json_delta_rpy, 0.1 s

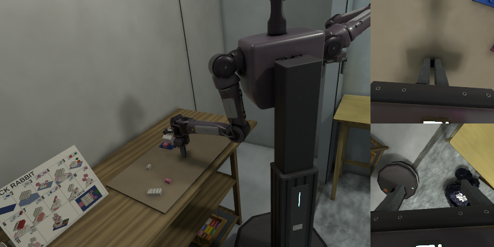R 369 -491 299, 0 0 -100, 0 -100 0, 110. L 292 435 31, 0 0 -100, 86 -51 0, 8. Base. Camera -957 487 864, 89 -6 -46, -15 -98 -15

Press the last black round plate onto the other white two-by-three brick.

{"left": {"position": {"x": -0.4, "y": 0.7, "z": 10.7}, "grip": 0.00}}
